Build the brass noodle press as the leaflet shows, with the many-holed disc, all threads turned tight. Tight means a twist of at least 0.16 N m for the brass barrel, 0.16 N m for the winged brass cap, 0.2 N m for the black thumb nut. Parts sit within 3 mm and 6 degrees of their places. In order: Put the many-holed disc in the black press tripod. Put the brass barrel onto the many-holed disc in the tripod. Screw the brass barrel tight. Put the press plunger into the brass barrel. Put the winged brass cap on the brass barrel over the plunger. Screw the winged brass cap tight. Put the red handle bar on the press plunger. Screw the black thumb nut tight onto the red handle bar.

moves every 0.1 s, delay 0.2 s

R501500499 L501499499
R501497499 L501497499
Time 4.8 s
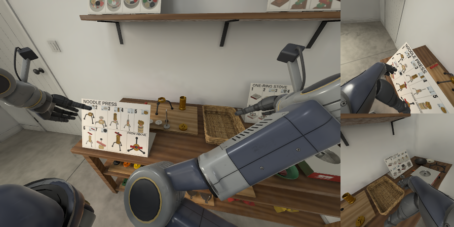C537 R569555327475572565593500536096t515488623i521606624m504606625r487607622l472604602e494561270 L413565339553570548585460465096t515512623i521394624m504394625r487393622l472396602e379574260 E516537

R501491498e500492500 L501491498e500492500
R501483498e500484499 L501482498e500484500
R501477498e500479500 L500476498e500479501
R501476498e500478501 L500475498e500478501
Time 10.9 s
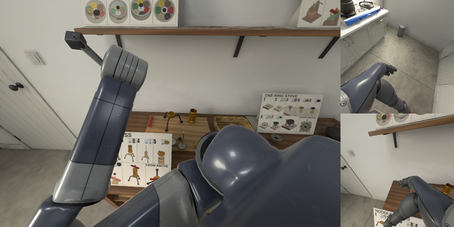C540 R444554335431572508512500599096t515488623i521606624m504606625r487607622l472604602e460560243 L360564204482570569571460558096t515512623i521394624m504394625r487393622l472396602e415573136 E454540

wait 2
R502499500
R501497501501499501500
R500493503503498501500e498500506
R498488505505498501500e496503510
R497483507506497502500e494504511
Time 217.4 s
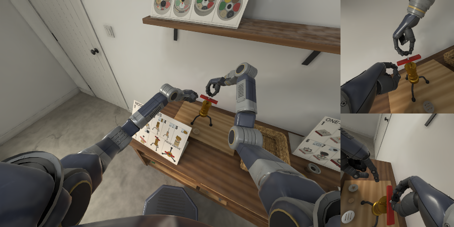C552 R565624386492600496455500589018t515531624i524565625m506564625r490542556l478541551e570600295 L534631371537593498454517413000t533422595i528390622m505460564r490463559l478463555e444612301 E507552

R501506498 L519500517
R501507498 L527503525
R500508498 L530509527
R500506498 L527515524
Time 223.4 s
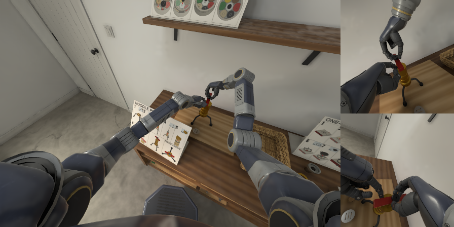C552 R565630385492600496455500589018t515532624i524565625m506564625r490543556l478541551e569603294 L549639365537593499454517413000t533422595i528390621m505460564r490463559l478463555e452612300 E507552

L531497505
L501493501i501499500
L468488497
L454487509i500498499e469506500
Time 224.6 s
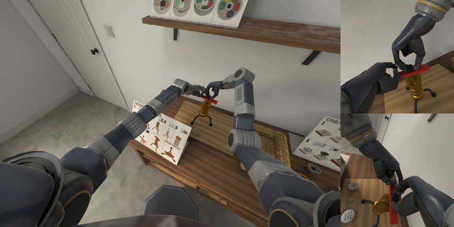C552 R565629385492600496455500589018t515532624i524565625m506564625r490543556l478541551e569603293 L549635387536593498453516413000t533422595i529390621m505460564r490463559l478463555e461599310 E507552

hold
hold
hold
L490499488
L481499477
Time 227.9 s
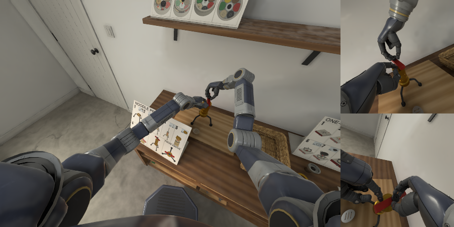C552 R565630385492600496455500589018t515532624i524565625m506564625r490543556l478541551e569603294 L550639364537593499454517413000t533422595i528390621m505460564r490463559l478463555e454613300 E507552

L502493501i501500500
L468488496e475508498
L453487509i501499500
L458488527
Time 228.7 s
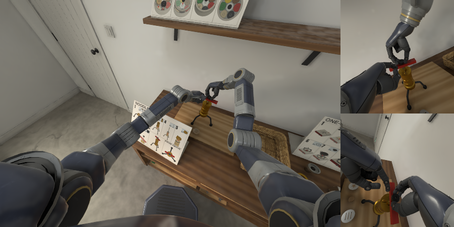C552 R566630385493600496455500589018t516532624i524565625m506564625r490543556l478541551e570603294 L546634375537593498454517413000t533422595i529390621m505460564r490463559l478463555e454608305 E507552

L511510507
L500514496
L488511485
L480503476
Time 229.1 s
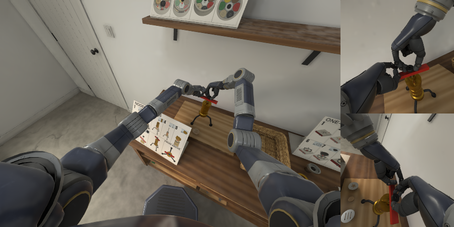C552 R565630385492600496455500589018t516532624i524565625m506564625r490543556l478541551e569603293 L549636387536593498453516413000t533422595i529390621m505460564r490463559l478463555e462599309 E507552

L483499467e474522486
L492499462i499501500e481519486
L506500463
L518500467
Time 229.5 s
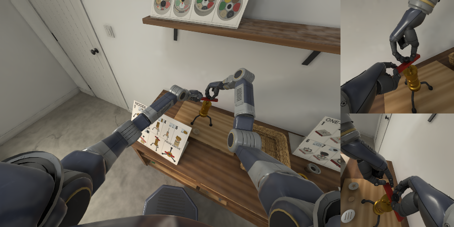C552 R565630385492600496455500589018t515532624i524565625m506564625r490543556l478541551e569603293 L544639377537593499454517413000t533422595i529389621m505460564r490463559l478463555e454608304 E507552

L528500474
L533500484
L536499497i501500500
L532498506
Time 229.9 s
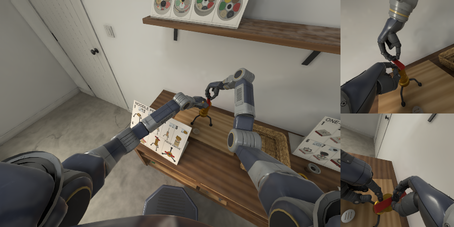C552 R565630385492600496455500589018t515532624i524565625m506564625r490543556l478541551e569603294 L550639364537593499454517413000t533422595i528390621m505460564r490463559l478463555e454613300 E507552

L501493502i502500500
L468488496
Rt501516494i499492498m499492496 L454486508i500499500e469506500
L458488526
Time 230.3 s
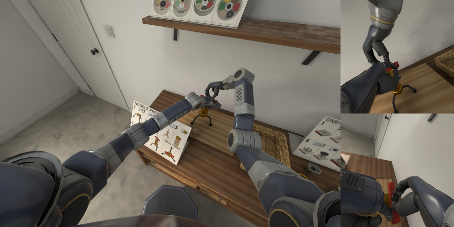C552 R565630385492600496455500589018t516532624i524565625m506564625r490543556l478541551e569603293 L560638364536593498453516413000t533422595i529391621m505460564r490463559l478463555e461609302 E507552

L475493543
L494498549
L510501539
L516504523
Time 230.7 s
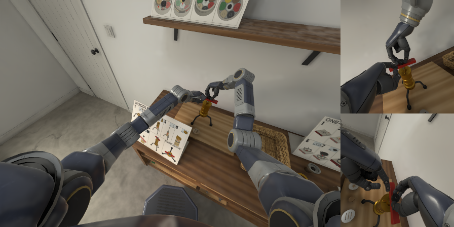C552 R566630385492600496455500589018t515532623i524565625m506564624r490543556l478541551e570603294 L546634375537593498454517413000t533422595i529390621m505460564r490463559l478463555e454608305 E507552

L511510507
L502514498
L498510496
L498503497
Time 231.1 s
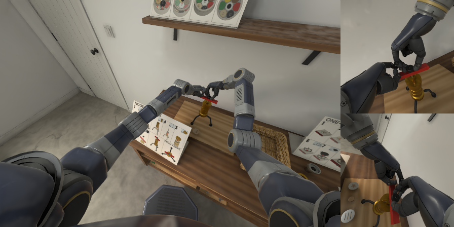C552 R565630385492600496455500589018t515532623i524565626m506564624r490543556l478541551e569603293 L550636387536593498453516413000t533422595i529390621m505460564r490463559l478463555e462599309 E507552

hold
hold
L488499486
L479499473
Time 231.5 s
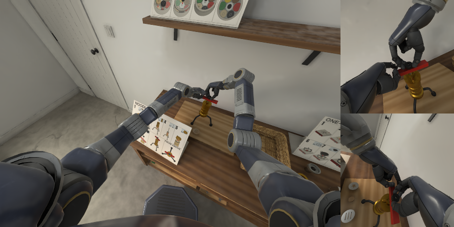C552 R565630385492600496455500589018t515532623i524565626m506564624r490543556l478541551e569603293 L550639386537593498454517413000t533422595i529390621m505460564r490463559l478463555e463600309 E507552

L484499461e474524484
L498499454i500501500
L517499457
L533500467
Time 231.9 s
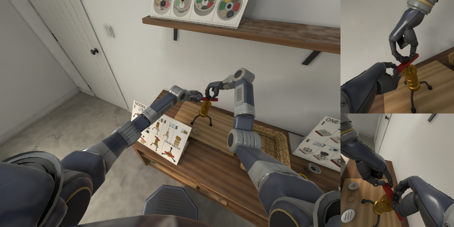C552 R565630385492600496455500589018t515532623i524565625m506564624r490543556l478541551e569603293 L544639376537593499454517413000t533422595i529389621m505460564r490463559l478463555e453609303 E507552

L545500486i501501501
L543498501
L509492500
L471488496e477508498
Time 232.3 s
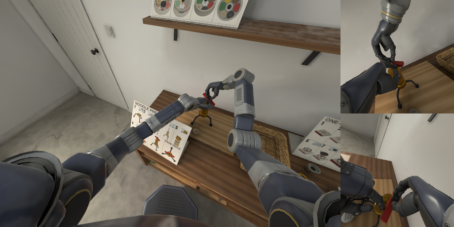C552 R565630385492600496455500589018t514532623i524565625m506564624r490543556l478541551e569603294 L557640364537593498454517413000t533422595i528391621m505460564r490463559l478463555e459611301 E507552

L453486508e469506500
L457488526i500500499
L476493543
L495498549
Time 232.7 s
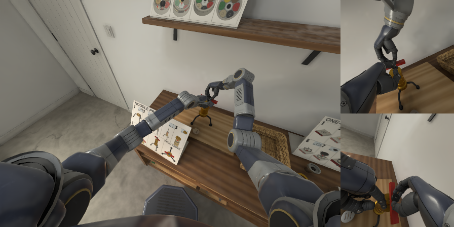C552 R565630385492600496455500589018t515532623i524565626m506564624r490543556l478541551e569603293 L551635365537593499454517413000t533422595i529391622m505460564r490463559l478463555e455611302 E507552

L510501539
L516504523
L510509507
L500514496
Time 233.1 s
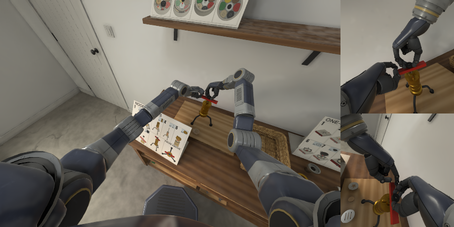C552 R565630385492600496455500589018t515532623i524565626m506564624r490543556l478541551e569603293 L547635384536593498453516413000t533422595i529391621m505460564r490463559l478463555e459602308 E507552

L488510485
L480503476
L483500468
L492500462i499501501e481520485
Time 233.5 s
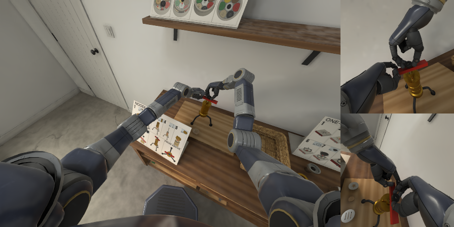C552 R565630385492600496455500589018t515532623i524565626m506564624r490543556l478541551e569603293 L548639384536593498453517413000t533422595i529390621m505460564r490463559l478463555e460603308 E507552

L506499462
L517499467
L528500475
L534500484
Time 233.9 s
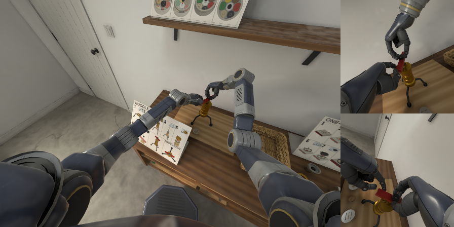C552 R565630385492600496455500589018t514532623i524565626m506564624r490543556l478541551e570603293 L545639370537593499454517413000t533422595i528390621m505460564r490463559l478463555e452612301 E507552

L537499497i501500500
L531498505
L501493501
Rt503516495i498491497m500492498 L468488496i501499500
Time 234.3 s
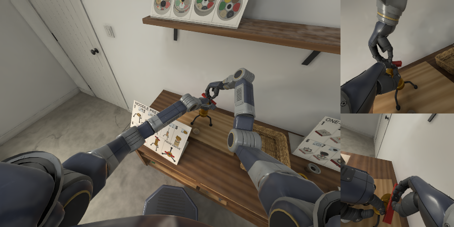C552 R565630385492600496455500589018t514532623i524565626m506564624r490543556l478541551e569603294 L559639363536593498454516413000t533422595i528392622m505460564r490463559l478463555e460610301 E507552

L454486509e470506500
L458488527e479493509
L476493542e496481517
L494498549i500500499
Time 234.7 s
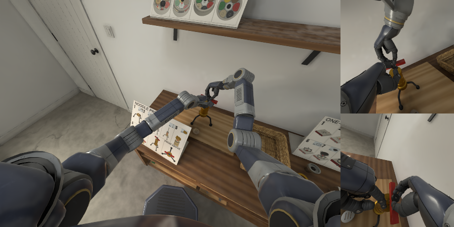C552 R565630385492600496455500589018t515532623i524565625m506564625r490543556l478541551e569603294 L551635365537593499454517413000t533422595i529390622m505460564r490463559l478463555e455611302 E507552

L509501539
L516504523
L511510507
L502513498
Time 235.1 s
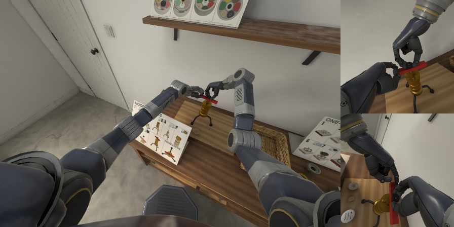C552 R565630385492600496455500589018t515532623i524565625m506564625r490543556l478541551e569603293 L547634384537593498453516413000t533422595i529391621m505460564r490463559l478463555e458601308 E507552

L498510496
hold
hold
hold
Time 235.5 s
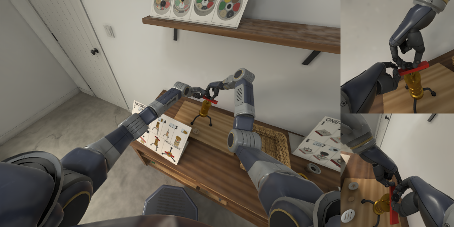C552 R565630385492600496455500589018t515532623i524565625m506564625r490543556l478541551e569603293 L549639386537593498454517413000t533422595i529391621m505460564r490463559l478463555e462600309 E507552

R499497499t502521492i498489497m500491496 L493498492
R499496498t504533485i497483494m500484493r500500501 L487497486
Rt505539479i497479492m500481490 L485497484
Rt506540479i497478492m499480490 L487498484i499501501
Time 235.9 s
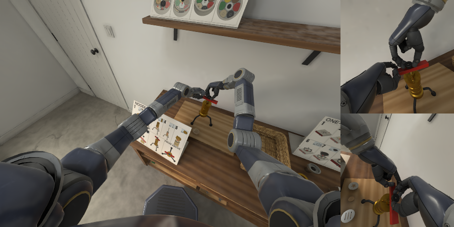C552 R565630385492600496455500589018t515532623i524565625m506564625r490543556l478541551e569603293 L548639385536593498454517413000t533422595i529391621m505460564r490463559l478463555e461602308 E507552

Rm499480490 L490500483
Rr500500499 L492500482
Ri497478491 L494500481
L496499480
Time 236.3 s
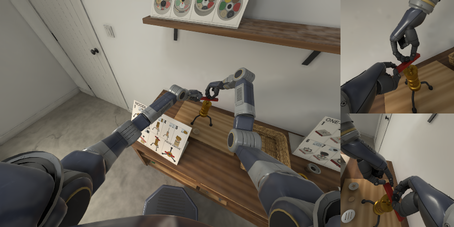C552 R565629385492600496454500589016t514533623i523564625m504563625r490543557l478541551e569603293 L544639379537593499454517413000t533422595i529389621m505460564r490463559l478463555e454608304 E507552

L499499479e493506494
L502499478
Rt511540479i496481493 L506500480i501503501
L510500482
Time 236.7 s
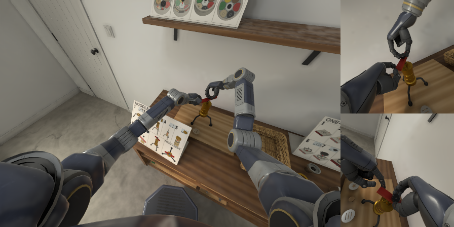C552 R565629385492600496454500589016t510533623i524563625m508565625r490543556l478541551e569603293 L542639371537593499454517413000t533422595i528389621m505460564r490463559l478463555e450612300 E507552

Rt515540478m497478489 L508499488i502504502
hold
Rt518540478m498477489 Li503505502
L501500497i504504501
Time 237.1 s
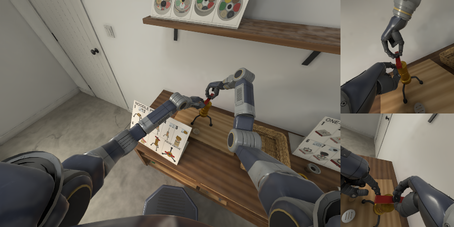C552 R565629385492600496454500589015t507533623i523562625m507565625r490543556l478541551e570603293 L545639365537593499454517413000t533422595i527388621m505460564r490463559l478463555e451615298 E507552

Ri497480491m502480490 Li504503501
Li504504501
hold
R499498499 L503499496
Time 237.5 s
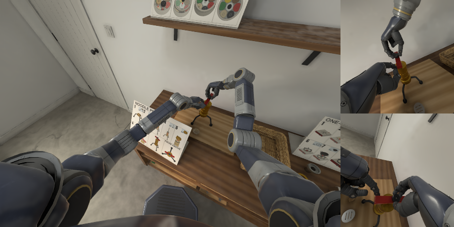C552 R565630385492600496454500589015t510533623i524563626m504563624r490543556l478541551e570603293 L545639364537593499455517412000t533422595i528389621m505460564r490463559l478463555e451615298 E507552

Rt516540477i495479491 L504499495i503504501
R499498498500501500500
R498498498
Rt516540477i496477490m499483491
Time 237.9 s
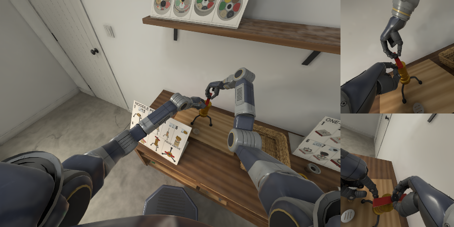C552 R566629385492600496454500589014t511534623i525564625m506562624r490543556l478541551e569603293 L545639364537593499455517413000t533422595i529391622m505460564r490463559l478463555e451615298 E507552

L501500497i502501500
hold
hold
Rt515539478m497484492 L503499496i502500500
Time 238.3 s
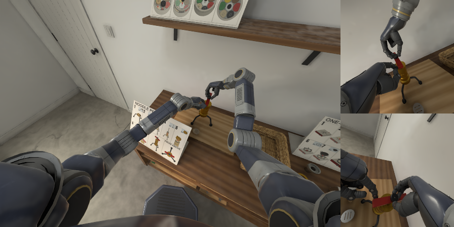C552 R566629385492600496455500589014t513533623i527563625m508561624r490543556l478541551e569603293 L545639364537593499455517412000t533422595i529392622m505460564r490463559l478463555e451615298 E507552

Rt516538479 L506499494
L505499494i503499500
Ri492477490m498489495
hold
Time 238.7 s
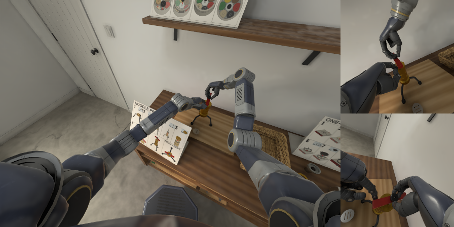C552 R566629385493600496455500589013t513534623i528564625m507559623r490543556l478541551e569603293 L546639363537593499455517412000t533422595i528392622m505460564r490463559l478463555e451615298 E507552

Rt517536480m499491496 Li504499499
Rt516538479 Li504499499
Rt515535480m500497498
Rt512531482i499472489m500495498 L500499499i502498499
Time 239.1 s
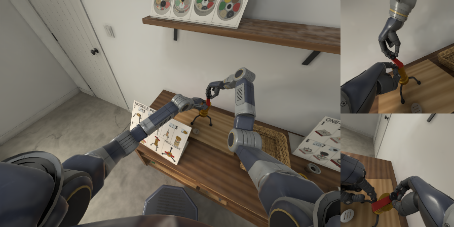C552 R566629385493600496455500589008t515536622i522567626m505550619r490543556l478541551e569603293 L547639362537593499455517412000t533422595i529391622m505460564r490463559l478463555e451615297 E507552

Rt496516492i500484494m500496499l500501500 Li498499500
Rt491483508i504504502m501511508r500498510l501498509
Ri504501502 L501499498i498500500
Rt495487506i502502501m501510506 L504499496
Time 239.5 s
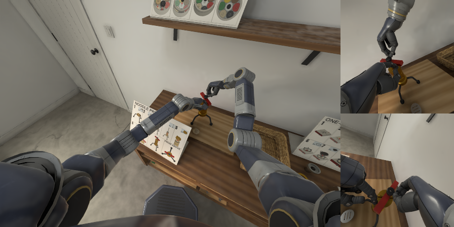C552 R566629385492600496455500589000t522552617i520558624m505546617r490543556l478541551e569603294 L547639362536593498454517413000t533422595i531390621m505460564r490463559l478463555e451615298 E507552

Rt498492502i501499501m500504501r500500502l500500502 Li499500500
Rm500501500r500500501
Ri501500501
hold
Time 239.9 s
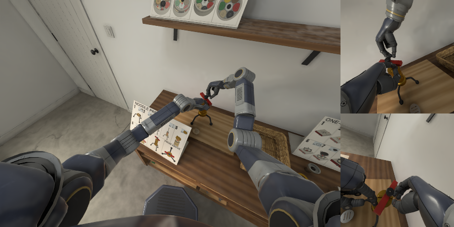C552 R566629385492600496455500589006t516537624i523558625m506557625r490541566l479539560e569603294 L549639361536593498454517413000t533422595i529391621m505460564r490463559l478463555e452615298 E507552

R498499499500500500500i502502501
Ri502503501
hold
hold
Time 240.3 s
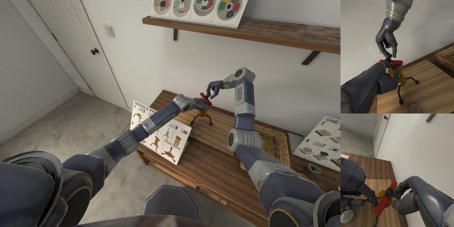C552 R566629386492600497456500590008t515535624i523557625m506558625r490541566l479539560e569602294 L549639362536593498454517413000t533422595i529390621m505460564r490463559l478463555e452615298 E507552

hold
R496499497i500502500 L494499503
R496498497 L491499507
R496496497i500502500 L493499505
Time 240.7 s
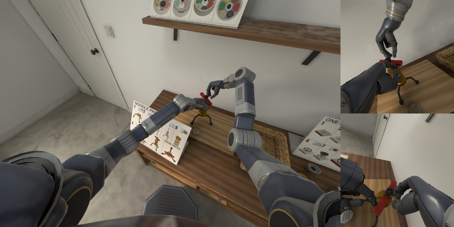C552 R566629386492600497456499590008t515535624i524558626m506558625r490541566l479539560e569602294 L548639362536593498454517413000t533422595i529390621m505460564r490463559l478463555e452615298 E507552

R495494497
R495492497
R495492497499499500500
R495492497
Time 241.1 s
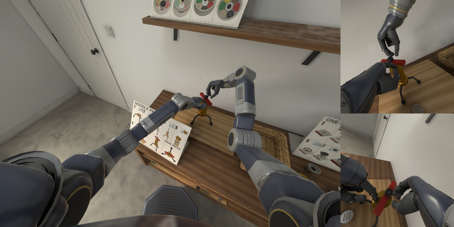C552 R565627385492600497456500590009t515535624i524559625m506558625r490541566l479539560e569602294 L547639364536593498454517413000t533422595i529390621m505460564r490463559l478463555e452614298 E507552

R495494497
R497496497i500499500
R499497498
hold
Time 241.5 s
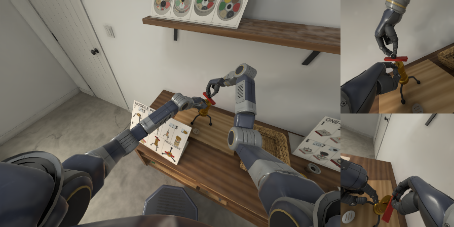C552 R565624385493600496455500589009t515535624i524560626m506558625r490541566l479539560e569601295 L547639364537593498454517413000t533422595i529390621m505460564r490463559l478463555e452614299 E507552

hold
hold
L499499499
hold
hold
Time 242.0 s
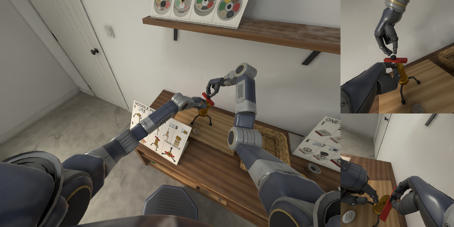C552 R565624385492600496455501589009t515535624i524559626m506558625r490541566l479539560e569601295 L547639364537593498454517413000t533422595i529390621m505460564r490463559l478463555e452614299 E507552

hold
Rt500491500i500509500m500510500 L509499496
Rt500483500i500517500m500517500 L519499495
Ri500515500 L525499497
L527499500
L526499505
